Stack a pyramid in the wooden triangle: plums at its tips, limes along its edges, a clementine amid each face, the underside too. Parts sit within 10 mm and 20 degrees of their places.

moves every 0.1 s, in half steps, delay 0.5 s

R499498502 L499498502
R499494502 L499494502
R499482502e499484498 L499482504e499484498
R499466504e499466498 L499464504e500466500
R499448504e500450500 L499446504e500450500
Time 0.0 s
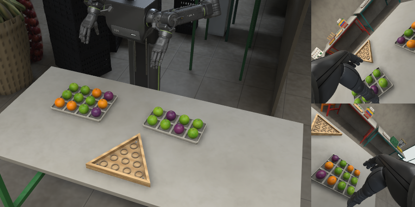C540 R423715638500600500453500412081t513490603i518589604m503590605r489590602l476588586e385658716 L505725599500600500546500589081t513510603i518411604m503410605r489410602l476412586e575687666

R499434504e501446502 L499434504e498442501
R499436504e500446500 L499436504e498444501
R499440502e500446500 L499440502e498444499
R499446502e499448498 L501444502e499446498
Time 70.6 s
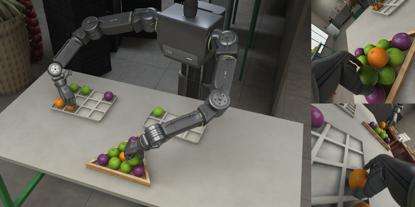C540 R394790594500600499564499423033t513508605i513570605m505537561r492534555l482533549e423711656 L479777491500600500596500473036t513495605i512429605m505463553r491464547l482465543e566724518

R504488501i501488499m500500497r500500498l500500498 L547458557502520499500r500500502l500500503
R506468498 L559478571502524499500
R511446489500502500500m500500498r500500498l500501498 L563490576500526500500r500500502
R532434460500506500500 L565498577501526502500
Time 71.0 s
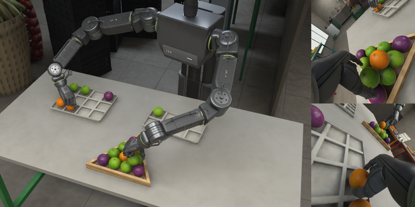C540 R394790594500600499564499423031t513510605i513569605m505537558r492534552l483533547e423711656 L480771492500600499596500472047t513502605i512420605m505464560r492466552l482467547e568721516

R557434428500512500500m500501498r500501498 L566504579502526499500r500500501e563504501
R575442404500516500500 L565508577502526499500
R582452392500516500500e494480471 L563510578502526499500r500501501
R583460389500516500500e491484455 L563512578502526499500
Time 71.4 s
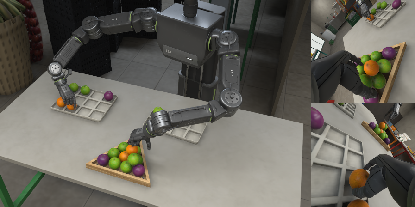C540 R394786593500600500563500423031t512510605i513568605m505537555r492533550l482533545e423709657 L488765502500600499592499461047t513501605i512420605m505463562r492466554l482467549e579720514

R585464389500516500500e493484446 L563514578502526499500
R585468389500518500500e495488437 L563516578502526499500
R585470389498518501500e497490430 L563516578502526499500
R585474389498518501500e500486419 L563518578502526499500
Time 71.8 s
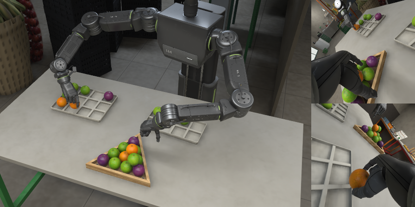C540 R406776577500600500556500417031t512510605i513568605m505538553r492534548l482534544e422705657 L500766517500600499584500446047t513501605i512420605m505463562r492466555l482467550e590721515

R587476388498516499500e504484412 L563518578502526499500
R587478388498518499500e509480400 L563518576502526499500
R587480388498518501500 L563520576502524499500
R585480387498518501500 L563520576502524499500
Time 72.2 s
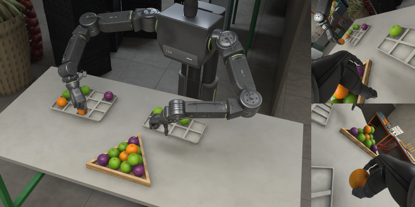C540 R418771560500600501549501413031t512510605i513568605m505538553r492534548l482534544e421702647 L509769528500600499577500436047t513501605i512420605m505463562r492467555l482467550e599722516

R585482387500518500500 L561522578500524500500
R585486387500518500500 L561522576500526500500
R587488388498518501500e552484382 L561524576500526500500
R587492388498518501500e563488383 L560524574502526499500
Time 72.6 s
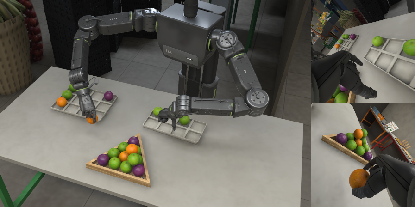C540 R433768541500600500540500408031t512510605i513568605m505538553r492534548l482534544e422699631 L519772540500600500567500425047t513501605i512420605m505463562r492467555l482467550e607723519

R585496389498518501500t502513499r500501499l500501499e572496386 L558526573502524499500
R585506389498518501500e584512385 L552524568502522499500
R580516392498516501500e592520397 L543520557500518500500
R564534416498514501500 L529512538
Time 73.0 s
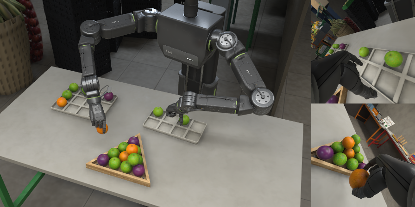C540 R449766519500600501529500404031t512510605i513568605m505538553r492534548l482534544e428696613 L531776555500600499554500416047t513501605i512420605m505463562r492467555l482467550e613724521

R543548444
R520552474t500512499r499501500
R506542492
R499526502
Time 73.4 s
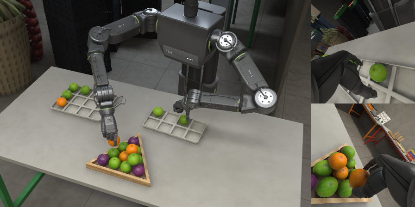C540 R461767503500600500521500402031t514510605i513568605m505538553r492535547l482535543e442696594 L538780565499600500544500410047t513501605i512420605m505463562r492467555l482467550e617725524

R499512504500502500500
hold
hold
hold
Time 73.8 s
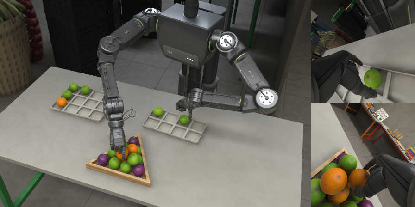C540 R467774495500600500517500401031t513510605i513568605m505538553r491536547l482535543e450703586 L540781567499600500542500409047t513501605i512420605m505463562r492467555l482467550e618725525

hold
L499500504
hold
R497498505
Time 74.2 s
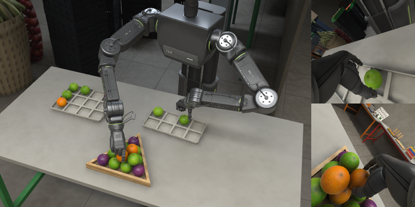C540 R467776495500600500516500401031t513510605i513568605m505538553r491536547l482535543e451704586 L540781567499600500542500409047t513501605i512420605m505463562r492467555l482467550e618725525

hold
R498498507
hold
hold
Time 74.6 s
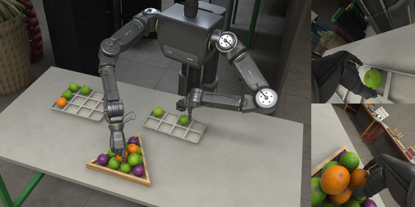C540 R467776495500600500516500401031t513510605i513568605m505538553r491536547l482535543e451704586 L540781567499600500542500409047t513501605i512420605m505463562r492467555l482467550e617725525

hold
R499500504t500510499i501490499
R499502504t500504500i500496500
R499504504t500499500i500501500
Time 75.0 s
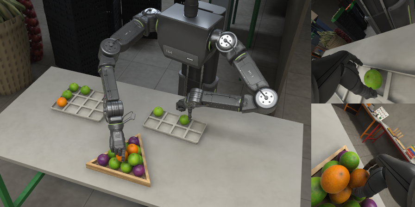C540 R467776495500600500516500401031t513510605i513568605m505538553r491536547l482535543e450704586 L540781567499600500542500409047t513501605i512420605m505463562r492467555l482467550e617725525

Rt500499500i500501500
Rt500498500i500502500
R501496504t500498500i500502500
R501488504t500495500i500505500m500500501r500500501l500500501
R499474504t500491500i500509500m500499504l500500502
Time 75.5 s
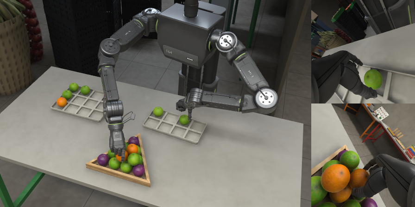C540 R466777495500600500516500401033t513509605i513570605m505538553r491536547l482535543e450704586 L540781567499600500542500409047t513501605i512420605m505463562r492467555l482467550e617725525

R493454512498498501500t500493500m500500505r500498505l501498503
R482440526499496502500m500500505r500499503l501498504
R461442554497492505500m500500505l500499502e443448549
R438458584498486507500m500499504r500500502l500500501e427452572
R423476605496484507500l500500501
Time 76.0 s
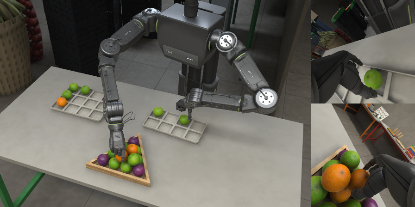C540 R466776495500600500516500401039t513504605i512574605m505538553r491536548l482535543e450704587 L540781567499600500542500409047t513501605i512420605m505463562r492467555l482467550e617725525

R418488614496482509500
R416498615498482509500m500500501r500500502l500500501
R416502615498482509500l501500501
R416506615498482509500l501500501e448504610 Le499500498
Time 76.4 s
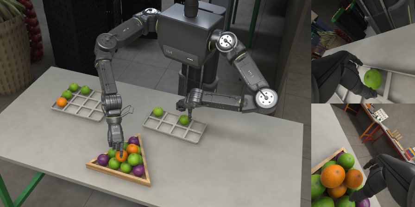C540 R461767502498600499520499402048t513498605i512580605m505537561r491535552l482533547e442695594 L540781567499600500542500409047t513501605i512420605m505463562r492467555l482467550e617725525

R418508614498482509500r500500501l500500501e458502609
R416510615499482511500l500500502
R418510614499482511500r500499501l500500501
R416514615499482511500
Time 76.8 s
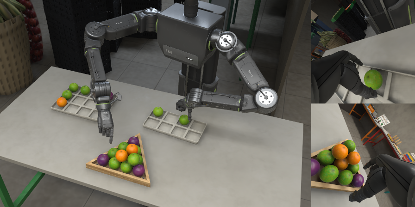C540 R448765518493600496529498404047t513498605i512580605m505536562r491534554l482533548e429693612 L540781567499600500542500409047t513501605i512420605m505463562r492467555l482467550e617725525

R417514612499482511500
R417516612501482510500
R417516611501482510500
R417518611501482510500e505512586
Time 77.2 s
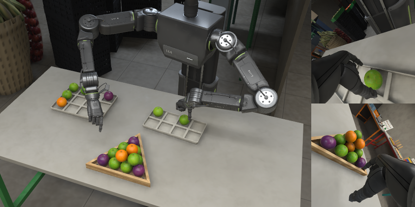C540 R434767537488599493539499408047t513498605i512580605m505536562r491534555l482533550e422694631 L540781567499600500542500409047t513501605i512420605m505463562r492467555l482467550e617725525

R419520610499482511500
R419520610499482513500
R419522610499482513500
R419524610501484512500
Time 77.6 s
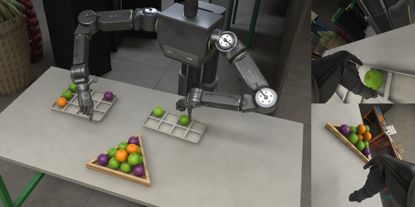C540 R420769556483598491548501412047t513498605i512580605m505536562r491534556l482533550e421698649 L540781567499600500542500409047t513501605i512420605m505463562r492467555l482467550e617725525

R421526609501484512500
R421530609501484512500
R423530605501484512500
R436528589501486510500
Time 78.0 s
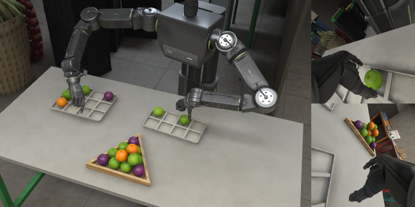C540 R405773574478597488557503418047t513498605i512580605m505536562r491534556l482533550e422700662 L540781567500600500542500409047t513501605i512420605m505463562r492467555l482467550e617725525

R452524567502488508500
R473516539
R488508518
R499500504501500502500
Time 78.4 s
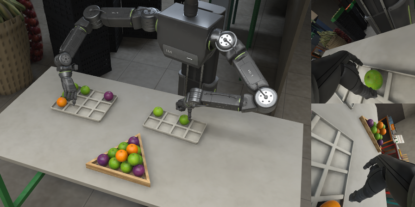C540 R389778595472595486565508424047t513498605i512580605m505536562r491534556l482533550e424702670 L540781567500600500542500409047t513501605i512420605m505463562r492467555l482467550e617725525

hold
hold
hold
hold
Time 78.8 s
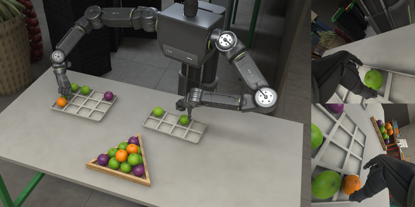C540 R383782603470594485569510428047t513498605i512580605m505536562r491534556l482533550e425703670 L540781567500600500542500409047t513501605i512420605m505463562r492467555l482467550e617725525

hold
R503500497
hold
hold
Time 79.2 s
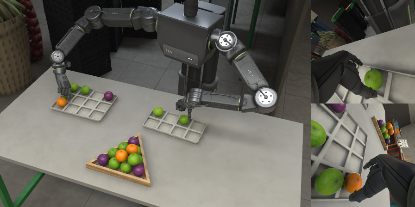C540 R383782603469594485568511428047t513498605i512580605m505536562r491534556l482533550e425703671 L540781567500600500542500409047t513501605i512420605m505463562r492467555l482467550e617725525

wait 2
R493526496t500504500i500495500e492508473
R483550490t500509500i500489500
R483554490t500510500i500489500
R490538494t500509500i500490500
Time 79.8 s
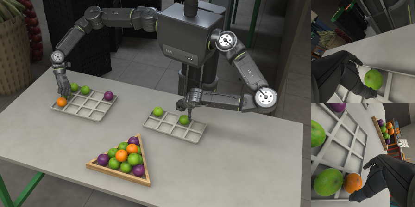C540 R383782603469594485568511428047t513498605i512580605m505536562r491534556l482533550e425703670 L540781567500600500542500409047t513501605i512420605m505463562r492467555l482467550e617725525

Rt500508500i500496500
Rt500499500
R502502501t501503500i501493500m500500499r500500498l501500499
Rt501509500i501488499m500500497l501500498
Rr500500497
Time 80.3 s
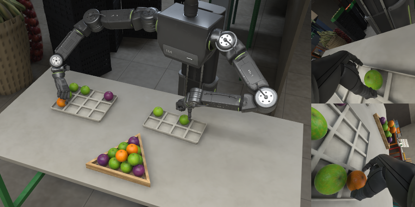C540 R380789601470594485568510428034t513507605i512570606m505536562r491534556l482533550e424706664 L540781567500600500542500409047t513501605i512420605m505463562r492467555l482467550e617725524

Rt501513499i501488499m500500497l501500498
Rm500500497r500500498l501500498
R501500502r500500498l500500498
R501496502i502488498m500500497r500500498l500500498
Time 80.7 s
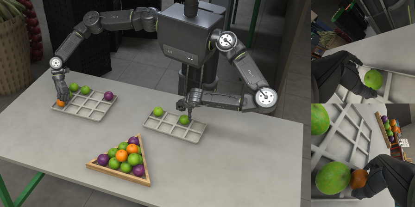C540 R380790601469594485568511428033t512507605i512568606m505536561r491534554l482533549e423707663 L540781567500600500542500409047t513501605i512420605m505463562r492467555l482467550e617725524

R502490501
R504468499t501511499m500500498r500500498l500501498
R512446490499504498500
R537434463496514495500m500501498r500501498
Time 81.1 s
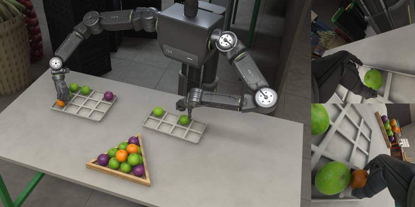C540 R380790601469594485568511428031t513508605i512567606m505537557r492533552l483533546e423707663 L540781567500600500542500409047t513501605i512420605m505463562r492467555l482467550e617725524

R565434434495526489500
R584444408494534487500
R592452397494538485500e496480495
R595460394494540485500e492480479
